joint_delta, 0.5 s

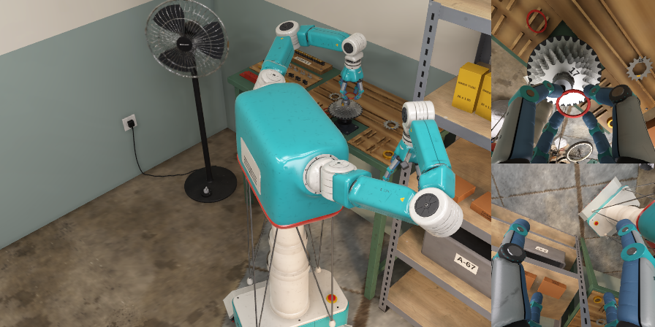R joints 86 93 -41 137 -50 103 163, 254 -299 260, 0 0 -100, 0 100 0, 126, tips 0 -73 123, 72 0 123, 0 72 123, -72 0 123. L joints 76 76 -55 121 -78 97 85, 385 291 159, 1 0 -100, 93 37 1, 40, tips 0 27 123, 26 0 123, 0 -27 123, -27 0 123. Torso joints 415. Base. Camera -471 -1231 1263, 20 74 -64, 95 -31 -7

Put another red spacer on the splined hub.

Ri500500500r500500500 L464536500527488475482485t500497499i496500499m500504498r504500498 B500500500
